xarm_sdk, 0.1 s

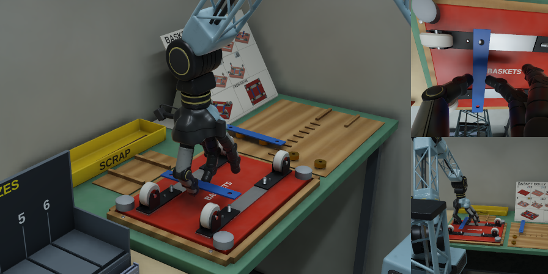R 652 84 79, -1 -6 -100, 12 -99 6, 22, tips 0 -24 175, 30 94 177, 0 21 177, -30 94 176. Base. Camera -117 961 695, 60 -69 -40, -76 -66 1
arm.set_servo_cartesian([652.1, 84.3, 79.5, 176.6, 0.8, 6.7])
arm.set_gripper_position(123)
arm.move_thumb(0.0, -24.4, 175.3)
arm.move_index(30.3, 94.0, 176.7)
arm.move_middle(0.0, 21.0, 177.5)
arm.move_ring(-30.3, 94.0, 176.0)
base.move(0.0, 0.0, 0.0)

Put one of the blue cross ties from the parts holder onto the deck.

arm.set_servo_cartesian([651.9, 85.4, 64.3, 176.9, 0.4, 6.7])
arm.set_gripper_position(42)
arm.move_thumb(0.0, -10.9, 170.9)
arm.move_index(30.3, 94.1, 176.6)
arm.move_middle(0.0, 0.3, 169.3)
arm.move_ring(-30.3, 94.1, 175.9)
base.move(0.2, 0.0, 0.0)
